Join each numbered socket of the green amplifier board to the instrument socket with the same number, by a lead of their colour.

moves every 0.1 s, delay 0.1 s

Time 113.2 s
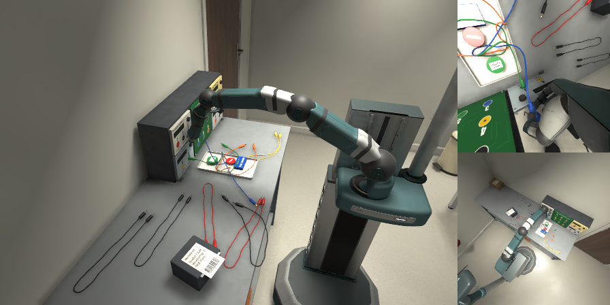C536 R456670526460556573478571433002t518534606i518558608m507545562e562613475

Rt500504498i501496498
R501500500t501499500i500501500
Rt501497500i500503500
Rt500495500i499505500
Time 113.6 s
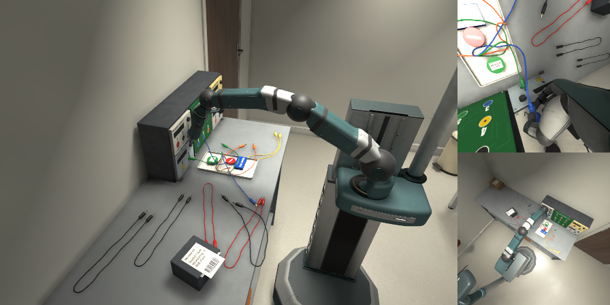C536 R456670526460556573478571433003t518534606i518558608m507545562e562613474

Rt500496500
Ri499503500m500500501
Rm500499505
R501500500m500498507
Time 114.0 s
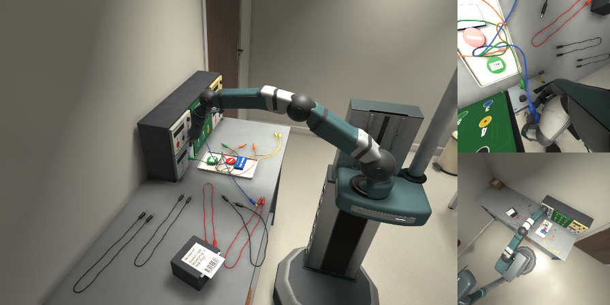C536 R456670526460556573478571433010t518529606i518563608m507545563e562613474

R504500499m500498508
R507500498m500500506
R510500497m500500505
R511500497
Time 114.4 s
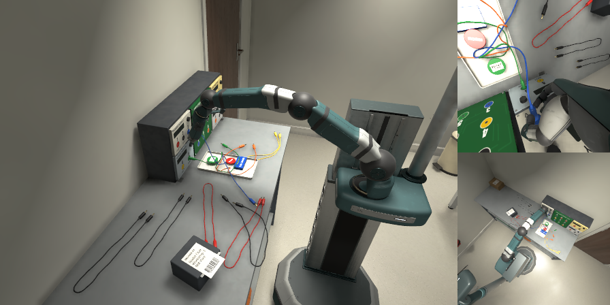C536 R458670526460556573478571433009t518529606i518564608m507543571e564610474

R510500497
R507500498
hold
hold
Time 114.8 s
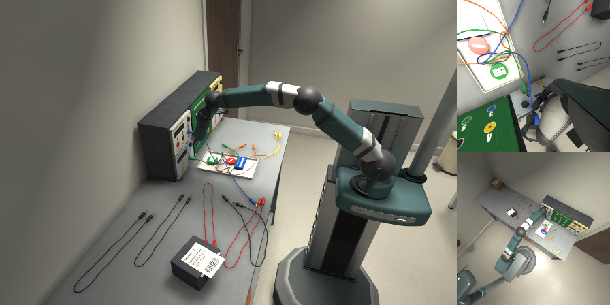C536 R462670524460556573478571433009t518529606i517564608m507543574e567605473

Rt500505500i501494499
hold
hold
Ri500495500
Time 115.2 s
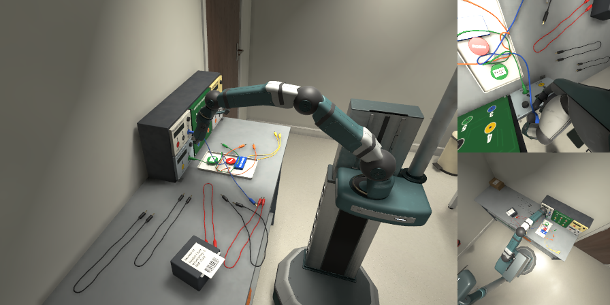C536 R462670524461556573478571433003t518533606i518559608m507543574e567605473

Rt499502500i500496500
Ri500495500
Rt500503500i501495500
Rt500503500
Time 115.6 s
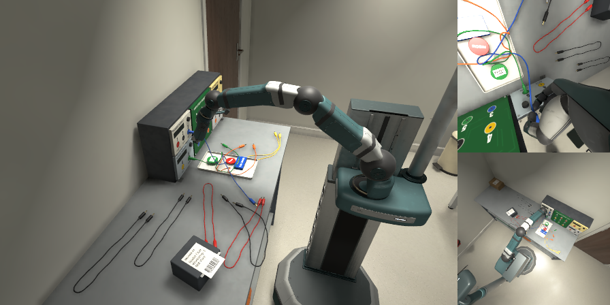C536 R462670524461556573478571433000t517535606i519555608m507543574e567605473

Rt500504500i500501500
Rt500503498i500496498m500501499
Rt501508495i501491495m500500497
Rt502511493i503487493
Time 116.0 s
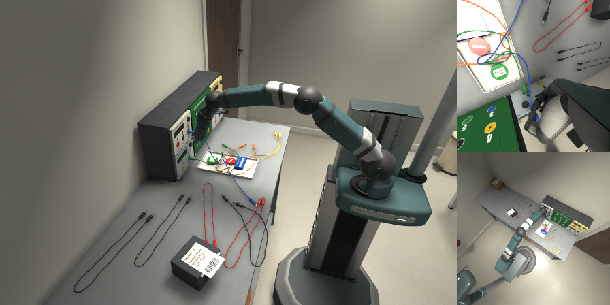C536 R462670524461556573478571433000t517537607i519554608m507543573e567605473

Rm500500497
Rt501509495i502490494m500500497
R498500500t500506497i501494496m500500497
R495500501t500505498i501495497m500500497
R493500502i501494497m500500497
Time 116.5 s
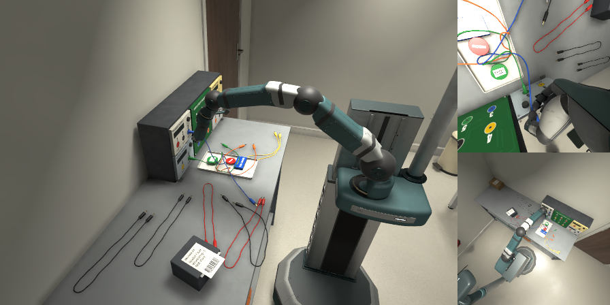C536 R462670524461556573478571433000t518537606i519552608m507543569e567605473

R491500503t500507497i501493496m500500497
R491500503t501508496i502492495m500500497
R491500503t501509496i502491495m500500497
R490499503t500510496i502490495m500501498
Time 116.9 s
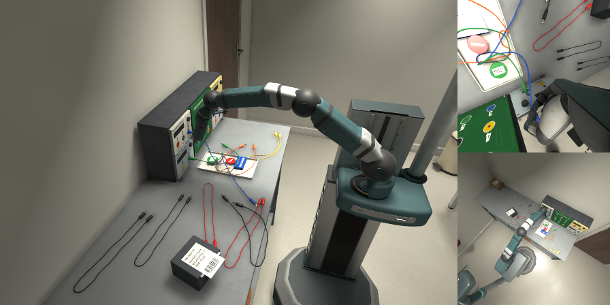C536 R460670525461557573478571433000t519537605i519552607m507543565e565608474

Rt500512495i502489494
Ri502490495m500501499
hold
hold
R493499502t500510496i502492496m500500501
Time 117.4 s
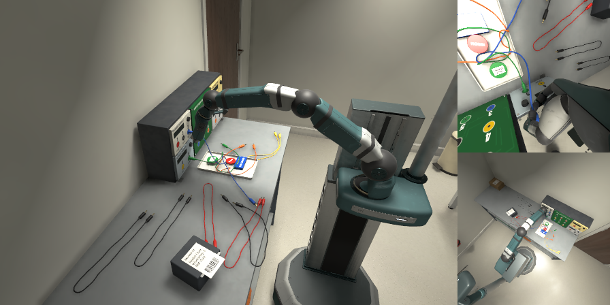C536 R460671525461557573478571433000t519537605i520551606m507545563e565608474

R494499502t499503499i500500499m499499505
R496500501500500500500t499495502i499510501m499499509
R498500501t498493501i498513501m500499506
R500500500t498492502i498513502m500500503
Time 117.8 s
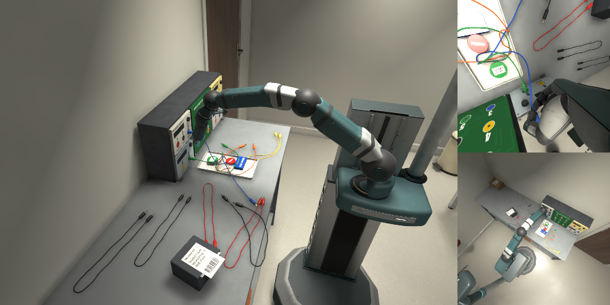C536 R460671525460556573478571433000t519535605i519555606m506543569e565608473

R503500499t498492502i499509502m500500502
R507495496t498494502i500502501m500500502
R511489492500499499500t499499500i500499500m500500504
R517483489
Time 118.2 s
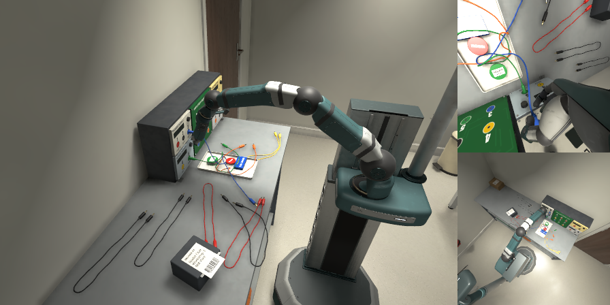C536 R462669523460556572478571433013t517527607i518566608m506543572e567605473

R522480488499501500500t500501499i500500499
R526483486494509498500
R527489484488518496500i500501500
R521498484485524494500
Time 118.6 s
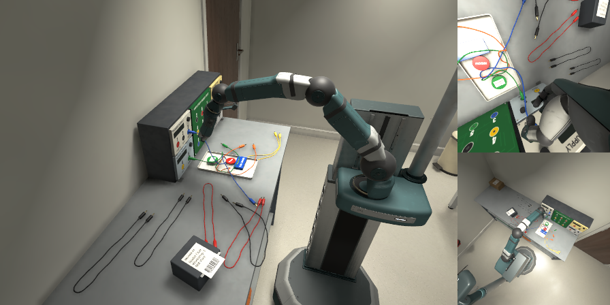C536 R472662518467561572474567431011t517528606i518565607m506543574e574595469

R515505484485527493500
R511509485485529492500
R510511486487530492500
R510511487488530492500
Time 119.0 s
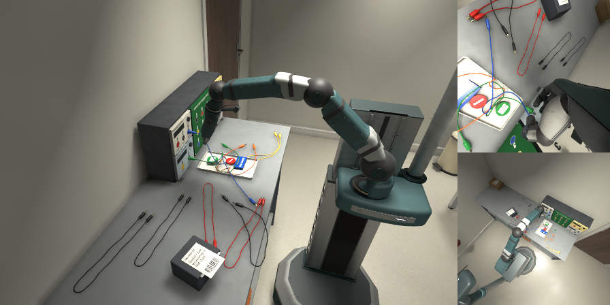C536 R480665510503578563451556433011t517528606i518566608m506543574e573596468

R510511487490531491500
R509512487491531491500
R509512487492531491500
R510512488494531490500
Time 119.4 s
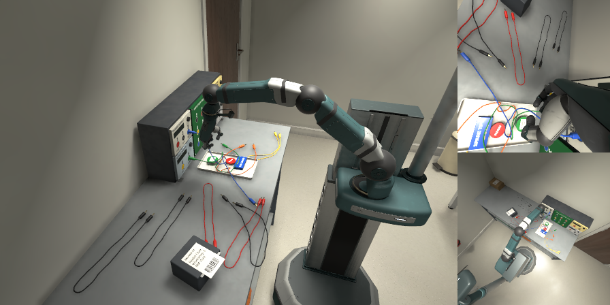C536 R486670504538583541431555453011t517528606i518566608m506543574e568603470

R511512488495531489500
R511513488496531489500
R511513488498532489500
R512512488499532489500
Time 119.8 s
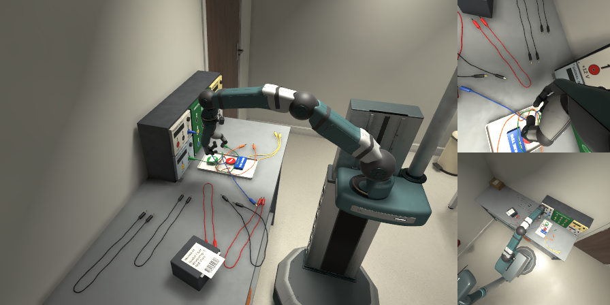C536 R491675497563577510425564483011t517528606i518566608m506543574e563609471

R512513489500531488500
R513513489501530487500
R513513489503530487500
R513513488504530487500
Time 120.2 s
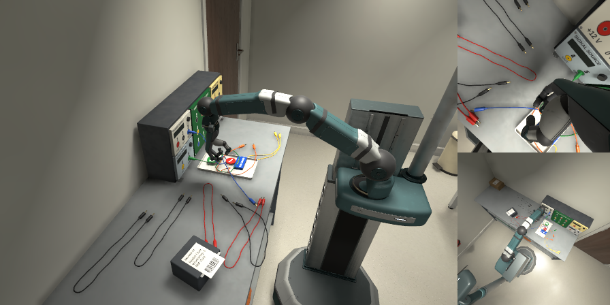C536 R497681491574564478439577517011t517528606i518566608m506543574e561613472

R514513488505530486500
R514513487507529486500
R514512487508529486500
R514512486509528485500
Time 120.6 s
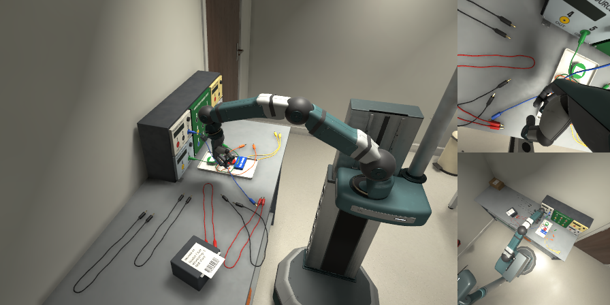C536 R503686485569552450470584545011t517528606i518566608m506543574e560614472

R514513486510527484500
R515512486512526484500
R515512485513526484500
R515511485515525483500
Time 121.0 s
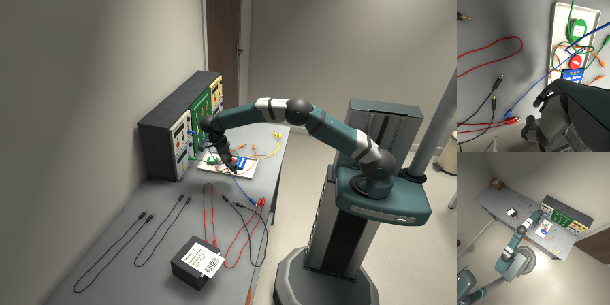C536 R509691478556547431513577563011t517528606i518566608m506543574e560614471

R515512484516524482500
R515512484517522483500
R515511483518520483500
R515511483520519482500
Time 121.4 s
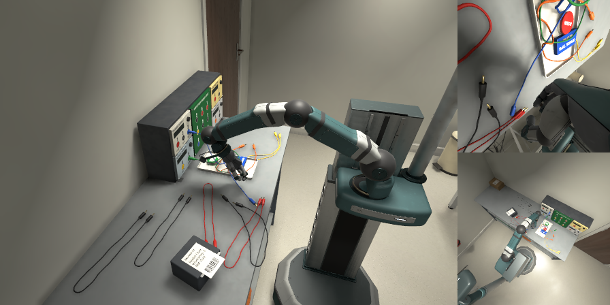C536 R515697471543552426553552567011t517528606i518566608m506543574e559615468

R513511483521518482500
R512510484521515484500
R511509486519512486500
R509507489514508490500
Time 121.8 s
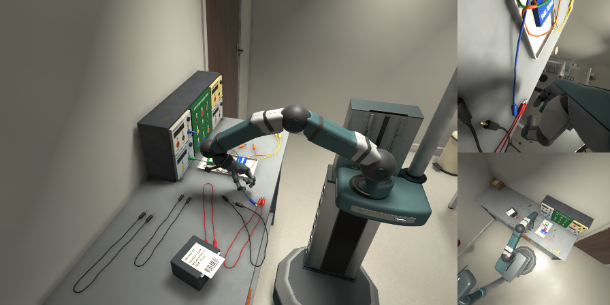C536 R521701464540563433578515561011t517528606i518566608m506543574e556618464

R506505493510505493500
R503502497505503496500
hold
hold
